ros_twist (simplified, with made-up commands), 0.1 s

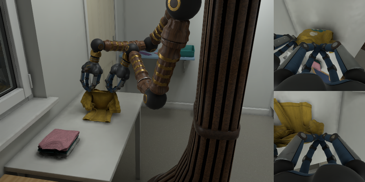R 648 -165 955, 24 12 -96, 67 -73 7, 7, tips 0 -16 178, 10 -1 176, 0 11 177, -12 0 177. L 497 -166 957, 47 11 -88, -63 -65 -42, 5, tips 0 13 176, 8 1 173, 1 -12 175, -12 -1 175. Base. Camera 85 1178 1521, 17 -91 -38, -98 -18 -1

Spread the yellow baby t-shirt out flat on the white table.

right_twist: {linear: {x: 0.000, y: 0.000, z: 0.000}, angular: {x: 0.00, y: 0.00, z: 0.00}}
right_gripper: {position: 0.000}
right_thumb: {thumb_x: 0.000, thumb_y: 0.000, thumb_z: 0.000}
right_index: {index_x: 0.000, index_y: 0.000, index_z: 0.000}
right_middle: {middle_x: 0.000, middle_y: 0.000, middle_z: 0.000}
right_ring: {ring_x: 0.000, ring_y: 0.000, ring_z: 0.000}
left_twist: {linear: {x: 0.000, y: 0.000, z: 0.000}, angular: {x: 0.00, y: 0.00, z: 0.00}}
left_gripper: {position: 0.000}
left_thumb: {thumb_x: 0.000, thumb_y: 0.000, thumb_z: 0.000}
left_index: {index_x: 0.000, index_y: 0.000, index_z: 0.000}
left_middle: {middle_x: 0.000, middle_y: 0.000, middle_z: 0.000}
left_ring: {ring_x: 0.000, ring_y: 0.000, ring_z: 0.000}
cmd_vel: {linear: {x: 0.000, y: 0.000}, angular: {z: 0.00}}
